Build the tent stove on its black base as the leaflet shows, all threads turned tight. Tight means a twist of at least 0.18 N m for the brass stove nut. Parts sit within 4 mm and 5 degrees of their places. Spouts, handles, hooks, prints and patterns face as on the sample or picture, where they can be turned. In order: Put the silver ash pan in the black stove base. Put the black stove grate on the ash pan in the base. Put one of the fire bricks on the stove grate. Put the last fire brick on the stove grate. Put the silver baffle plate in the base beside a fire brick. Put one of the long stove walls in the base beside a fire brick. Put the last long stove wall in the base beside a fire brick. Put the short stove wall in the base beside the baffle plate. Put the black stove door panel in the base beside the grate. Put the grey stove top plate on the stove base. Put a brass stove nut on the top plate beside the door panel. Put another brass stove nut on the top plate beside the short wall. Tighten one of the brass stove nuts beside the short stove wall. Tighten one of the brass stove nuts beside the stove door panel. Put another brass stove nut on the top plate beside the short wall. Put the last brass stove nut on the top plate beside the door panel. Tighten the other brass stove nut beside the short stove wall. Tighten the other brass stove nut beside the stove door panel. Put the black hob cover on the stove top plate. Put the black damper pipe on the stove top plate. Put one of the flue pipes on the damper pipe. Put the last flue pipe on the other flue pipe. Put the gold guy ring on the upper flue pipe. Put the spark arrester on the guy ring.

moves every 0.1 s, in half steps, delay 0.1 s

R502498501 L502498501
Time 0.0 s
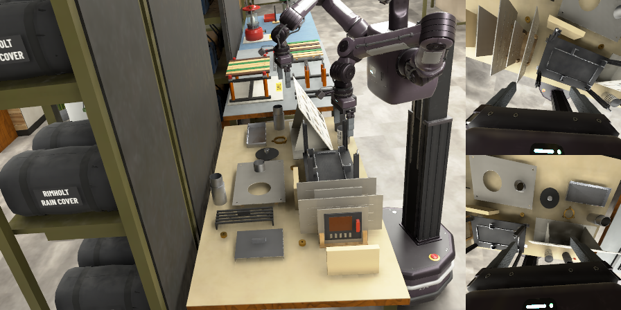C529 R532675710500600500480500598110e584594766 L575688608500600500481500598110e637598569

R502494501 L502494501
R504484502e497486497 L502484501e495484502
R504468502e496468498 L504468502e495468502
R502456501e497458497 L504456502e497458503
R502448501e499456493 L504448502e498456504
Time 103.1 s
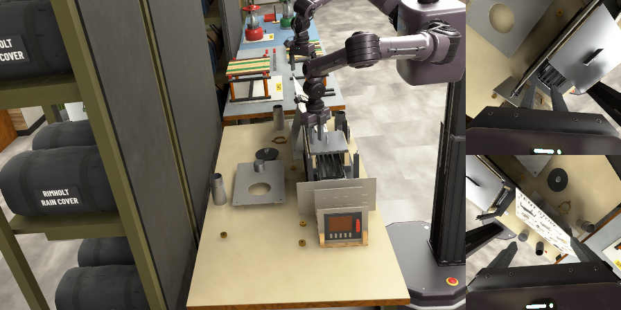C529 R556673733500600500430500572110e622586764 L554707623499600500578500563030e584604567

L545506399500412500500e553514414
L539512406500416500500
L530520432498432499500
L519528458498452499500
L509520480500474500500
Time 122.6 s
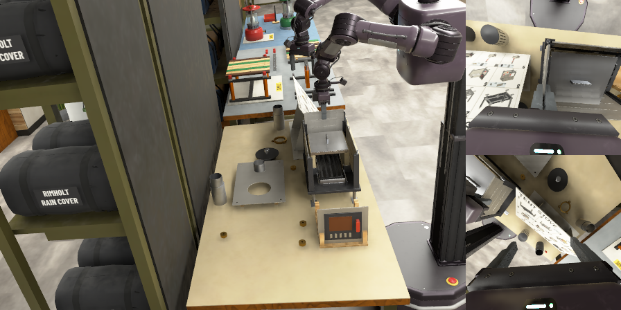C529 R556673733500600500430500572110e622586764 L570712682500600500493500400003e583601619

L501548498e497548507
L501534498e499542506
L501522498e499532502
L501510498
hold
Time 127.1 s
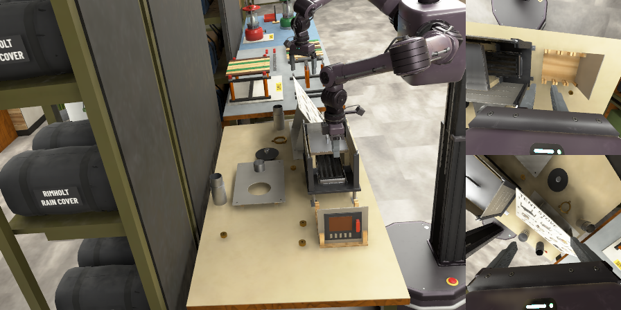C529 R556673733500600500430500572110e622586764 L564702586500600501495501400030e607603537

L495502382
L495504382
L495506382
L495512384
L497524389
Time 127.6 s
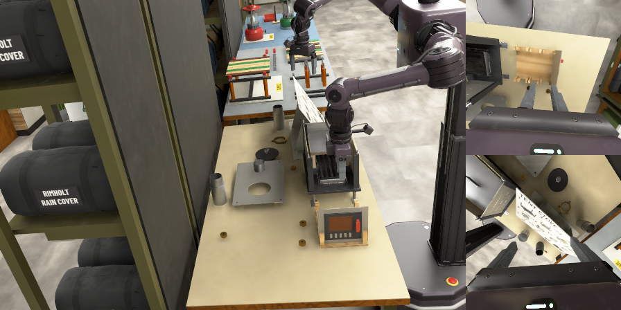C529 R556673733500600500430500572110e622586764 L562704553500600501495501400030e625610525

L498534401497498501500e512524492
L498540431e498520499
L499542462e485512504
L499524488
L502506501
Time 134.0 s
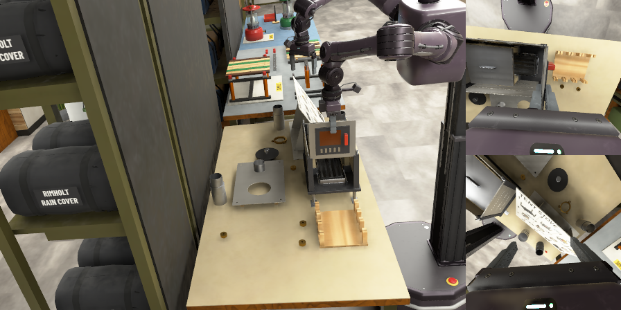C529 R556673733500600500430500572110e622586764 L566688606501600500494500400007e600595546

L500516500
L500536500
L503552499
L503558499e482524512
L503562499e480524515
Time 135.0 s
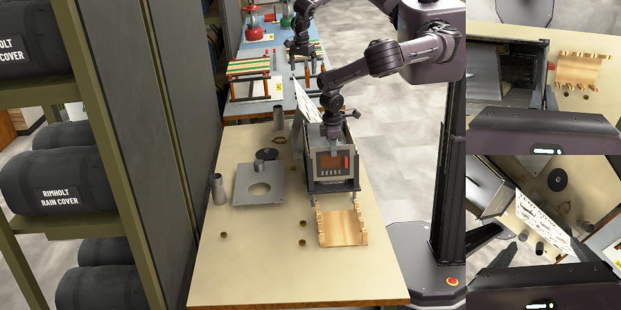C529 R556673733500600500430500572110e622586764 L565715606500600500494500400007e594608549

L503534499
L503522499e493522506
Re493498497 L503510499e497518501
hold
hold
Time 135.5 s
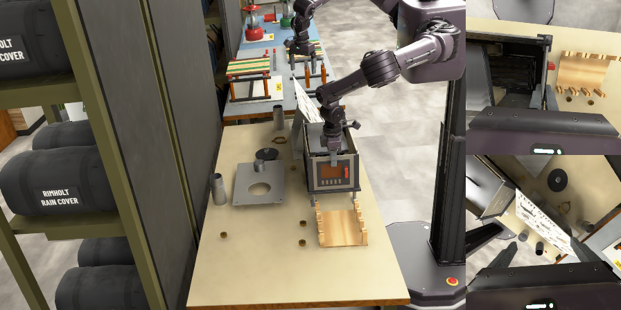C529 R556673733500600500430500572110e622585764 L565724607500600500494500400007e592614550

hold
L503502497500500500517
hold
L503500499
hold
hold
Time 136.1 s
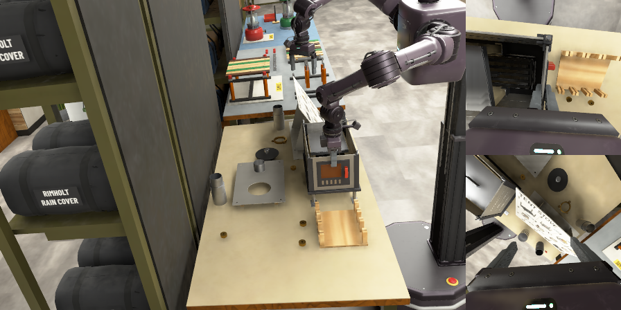C529 R556673733500600500430500572110e622586764 L565724607500600500494500400007e592614550

hold
hold
hold
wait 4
L502474501
L502448501500500500540
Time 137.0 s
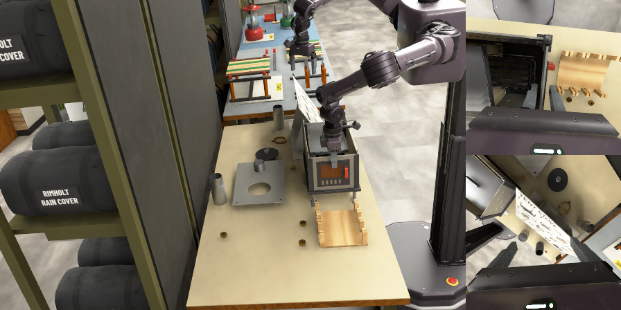C529 R556673733500600500430500572110e622586764 L565723606500600500494500400024e592614550

L502428501500504500540
L504418500500508500540
L503422499500512500540
L503438499500514500540e510464498
L501466498500510500540e503478503
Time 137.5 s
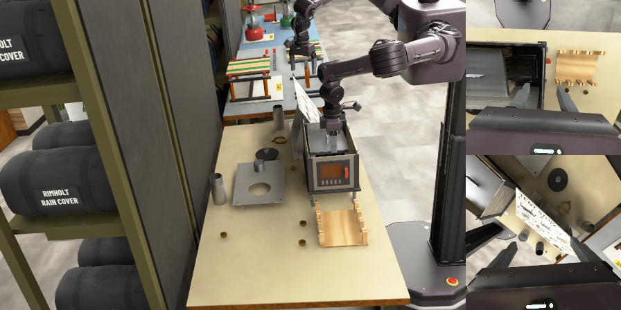C529 R556673733500600500430500572110e622586764 L565703607500600500486500401062e596606546

L503490499500504500531
L502500501
hold
hold
L503498499
B501502497
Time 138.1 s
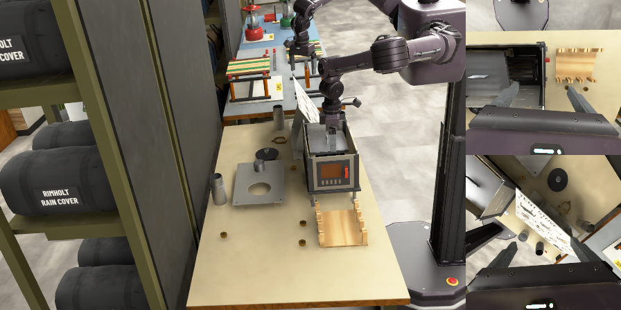C529 R556673733500600500430500572110e622586764 L565701607500600500483500401100e597603546

B506508487
B512517472
B518525458
B523532448
B528537439
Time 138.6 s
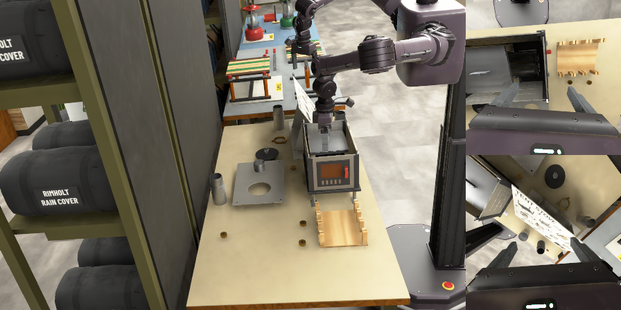C529 R558673737500600500436500577110e625586761 L557701610500600500476500403100e584603546

B531540433
B532542430
B532542430
B531539432
B528535439
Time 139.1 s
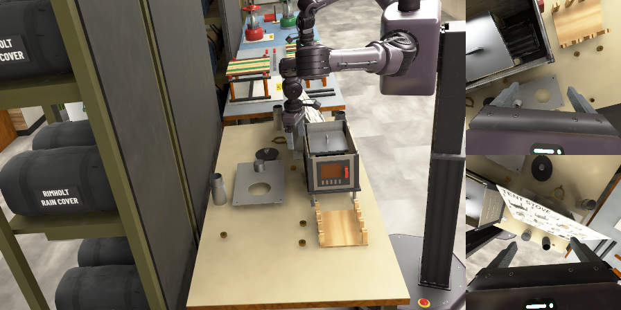C529 R563673742500600500456500590110e636586750 L533701619500600500454500411100e540603553

B523531448
B518525459
B512517472
B506508486
hold
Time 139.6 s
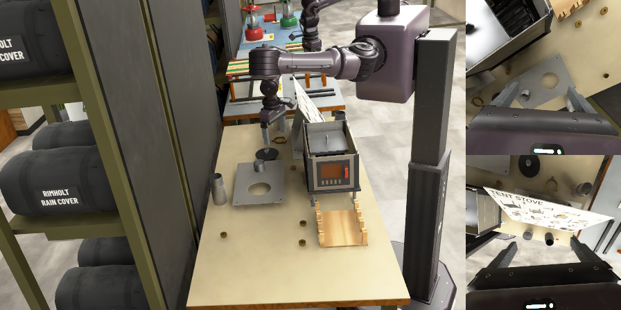C529 R568673747500600500475500597110e642586741 L513701633500600500436500423100e511603565

hold
hold
hold
hold
hold
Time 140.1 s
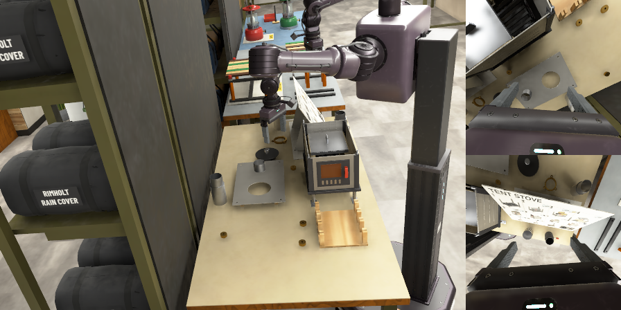C529 R570673748500600500476500597110e642586741 L514701634500600500436500423100e510603565

hold
hold
hold
L502502501
L493516510500494500500
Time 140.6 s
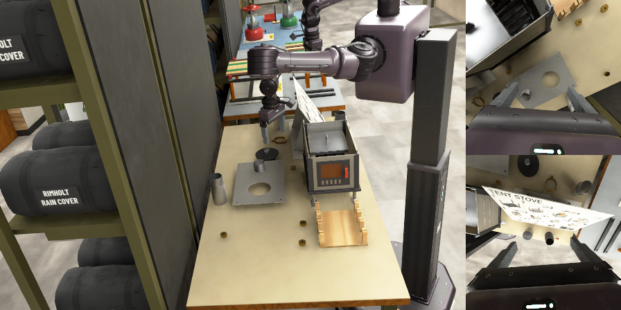C529 R569673747500600500476500597110e642586741 L513701634500600500436500423100e510603565

L482534521500486500500
L475554533500476500500
L468568543500470500500
L463578549500468500500
L462582551502468501500
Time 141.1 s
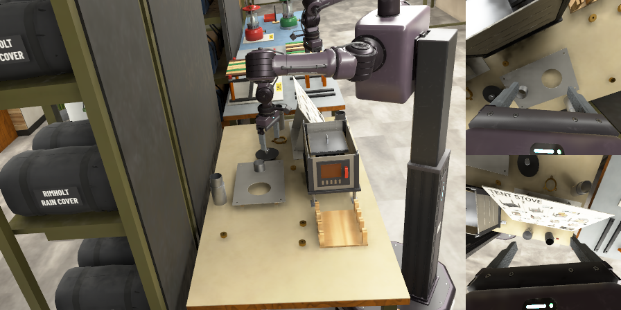C529 R569673748500600500476500597110e642586741 L508713641501600500450500414100e508609575

L462582551501466503500
L462580551501466503500
L466580548502468501500
L469576541500470500500e523558571
L479564528500476500500e523548561
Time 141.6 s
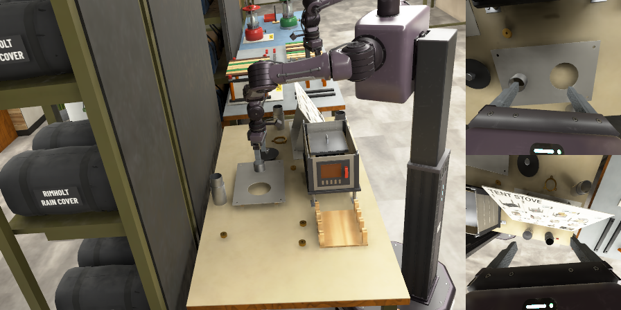C529 R569673748500600500476500597110e642586741 L498734655500600500477500403100e509626594

L490548513501482503500
L497524503501490503500
hold
L499498497
hold
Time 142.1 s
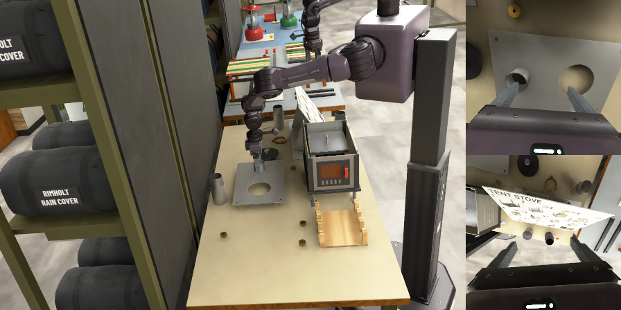C529 R569673748500600500476500597110e642586741 L494747660500600500494500400100e513633603

L501502498
L501520498
L499540497
L502552496
L501556498
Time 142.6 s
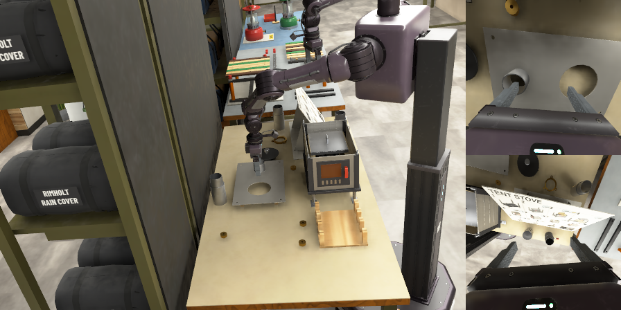C529 R569673748500600500476500597110e642586741 L493752660500600500494500400100e514637605

L502550496
L501536498
L501518498
hold
hold
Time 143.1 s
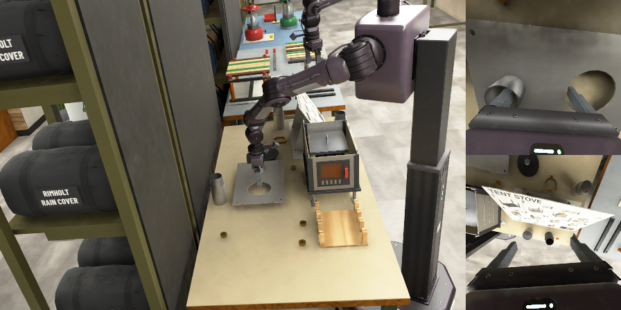C529 R569673748500600500476500597110e642586741 L493764661500600500494500400100e520645609

L502498496502500501460
L502498496500500500460
L500498496500500500460
hold
L502498496500500500460
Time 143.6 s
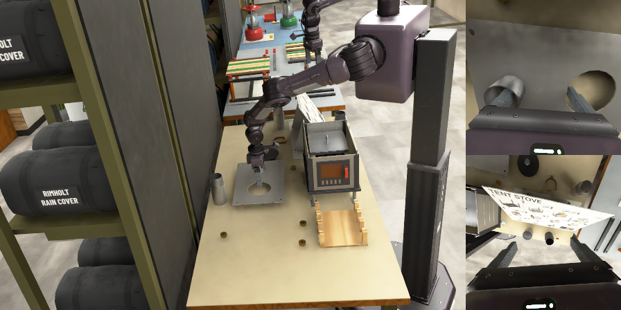C529 R569673748500600500476500597110e642586741 L493764661500600500494500400092e519645609

L503496499500500500490
L501496498502500501490
L501496498502500501490
hold
hold
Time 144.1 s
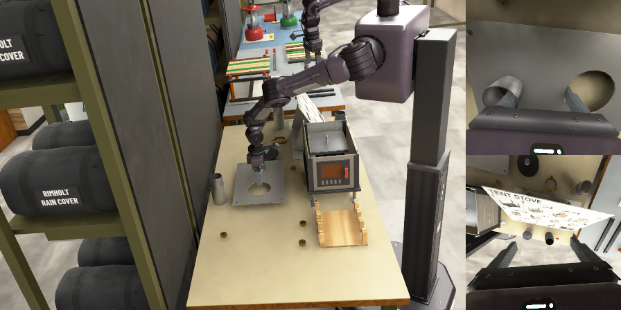C529 R569673748500600500476500597110e642586741 L493764660500600500493500400084e519645609

hold
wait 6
L501472498
L501444498
L502412496
L506384496498500499500
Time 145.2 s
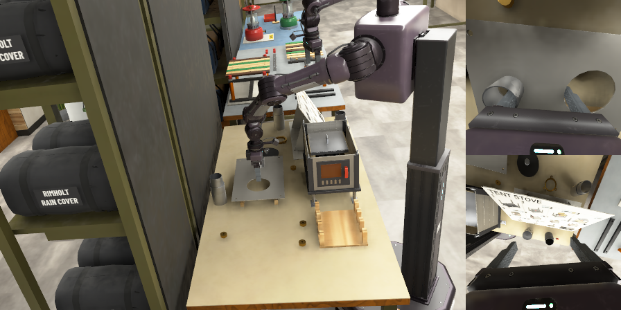C529 R569673748500600500476500597110e642586741 L493757660500600501493501400084e516641606

L511372496e472426474
L519372496e479424473
L530378496e486432472
L539380495e489438475
L558390493e496444479
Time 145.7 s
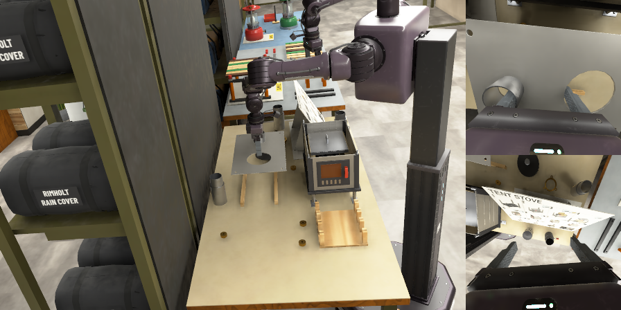C529 R569673748500600500476500597110e642586741 L498724660500600501494501400084e509622595

L577402490
L595424487e501454492
L609442485e505458504
L616452486e508454517
L616454486e510460526
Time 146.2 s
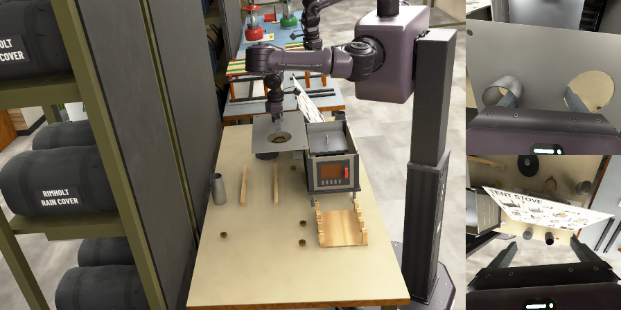C529 R569673747500600500476500597110e642586741 L522704657499600501494501400084e508608589

L618454486e513460534
L618458485e520454544
L617464484e521466551
L616478486e520488559
L598514486e517514565
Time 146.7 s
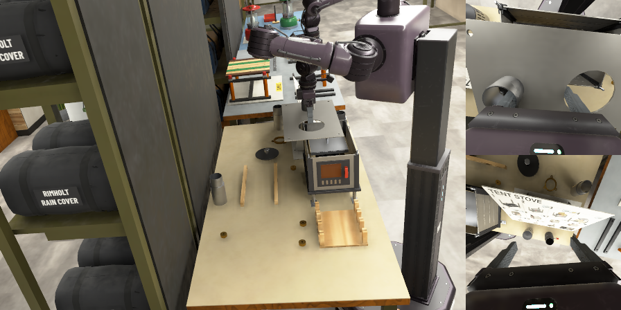C529 R569673748500600500476500597110e642586741 L554694654499600501494501400084e512597597

L573550489e516534564
L543562493e509542548
L517552497e507536529
L504528495e503520512
Le501504503
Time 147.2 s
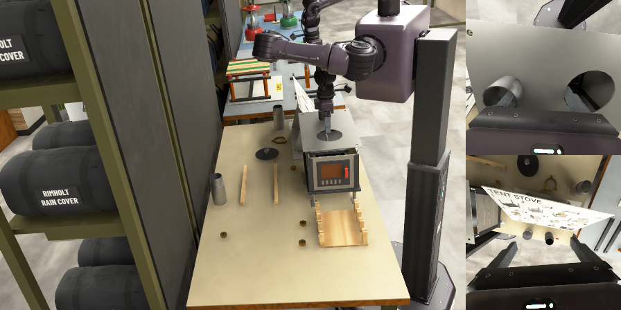C529 R569673748500600500476500597110e642586741 L567706653500600501493501400084e515605611

hold
hold
hold
hold
L499496497
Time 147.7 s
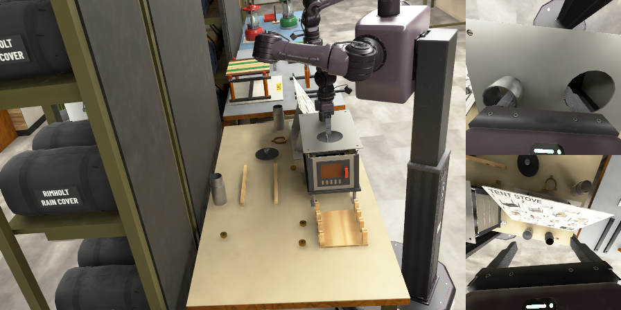C529 R570673748500600500476500597110e642586741 L568708652500600501493501400084e515606612

hold
L500496496
hold
hold
hold
L502498496497502501500
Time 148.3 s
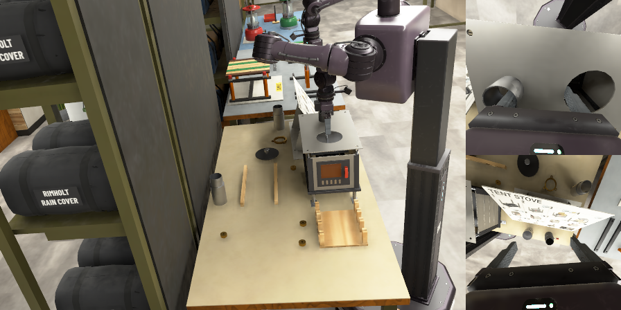C529 R569673748500600500476500597110e642586741 L567708652500600501493501400084e515606612

L503502497
L503508497
L502512496498500499500
L500514496
L500512496
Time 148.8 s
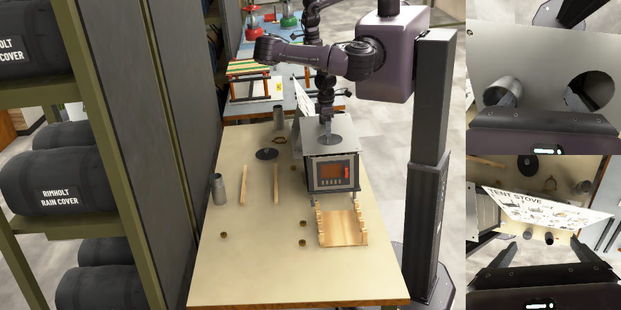C529 R569673748500600500476500597110e642586741 L568712652500600500492500400084e516608613

L501506498
L503500499
hold
hold
L501506498
L501516498
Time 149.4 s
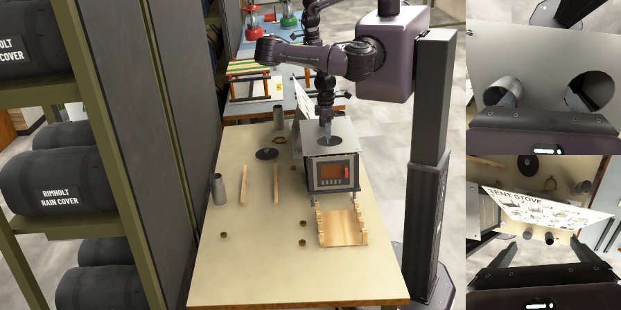C529 R569673748500600500476500597110e642586741 L567713652500600496492496400084e516610615

hold
L503508499
hold
hold
L503500499507500499500
L503492497504498500500
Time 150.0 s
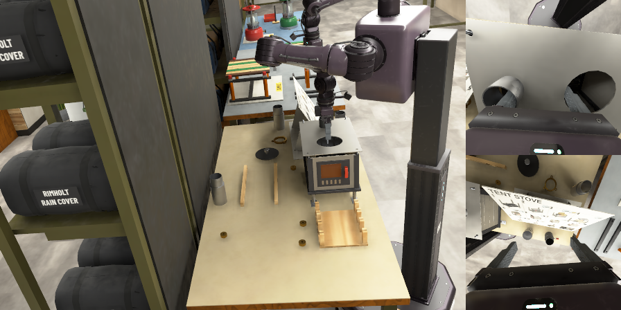C529 R569673748500600500476500597110e642586741 L567715652499600495493495400084e517611616

L503486497503498499500
L502484496
L500488496496500500500
hold
hold
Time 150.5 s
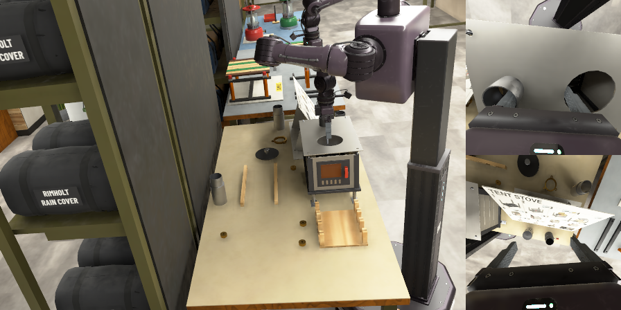C529 R569673748500600500476500597110e642586741 L568713652500600495493495400084e517610615

hold
hold
hold
L502494495
hold
hold
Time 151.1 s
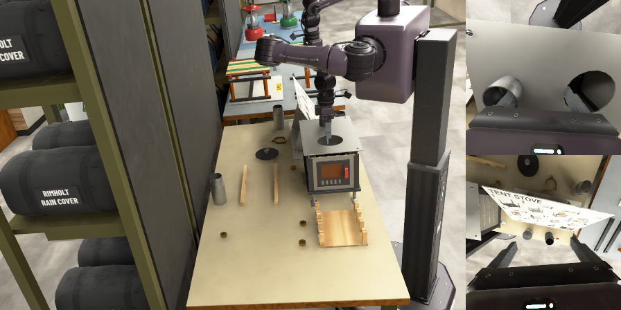C529 R569673748500600500476500597110e642586741 L568713652500600495493495400084e517610615

hold
L502496496502500501500
L502500496504500500500
L500504496504500500500
L500504496503500499500
L502504496e497498497
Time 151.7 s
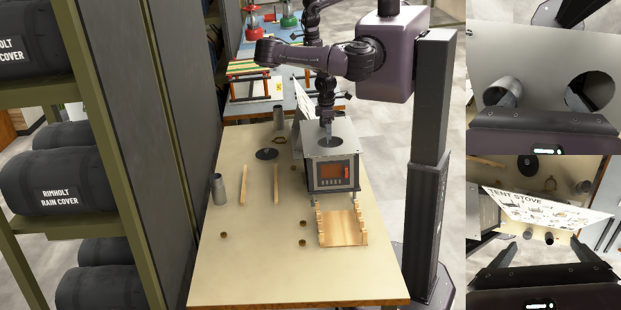C529 R569673748500600500476500597110e642586741 L568714652500600499493499400084e516611614

L502504496500500500500e501498503
hold
hold
hold
hold
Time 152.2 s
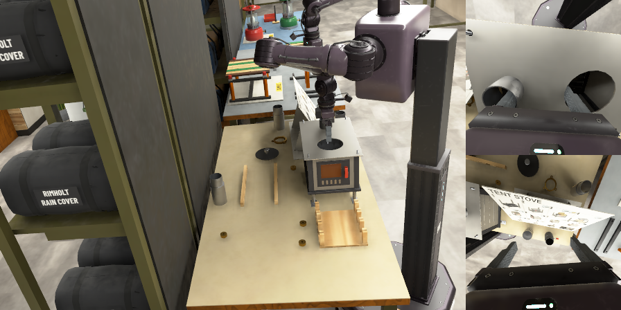C529 R569673748500600500476500597110e642585741 L568716652500600500493500400084e516611614

L502500496503500499514
hold
hold
hold
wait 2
L499500497500500500500
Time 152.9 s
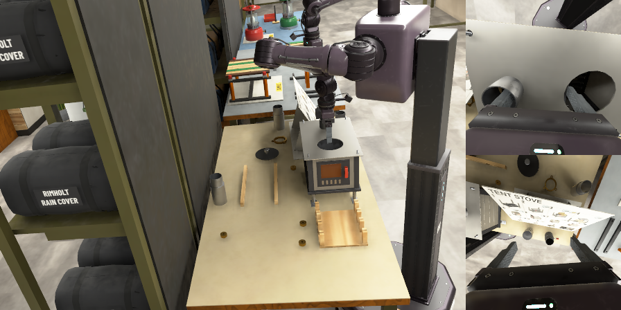C529 R569673748500600500476500597110e642585741 L568716652500600501493501400098e516612614

hold
hold
hold
L502498496
L502484496
L501460498
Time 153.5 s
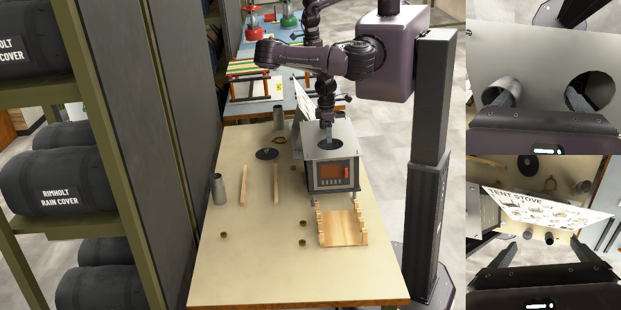C529 R569673748500600500476500597110e642585741 L568716652500600500493500400098e516612614

L501438498
L499422497500496500500
L481428483500488500460
L450450460500480500460e478466420
L423480442500472500460e472482391
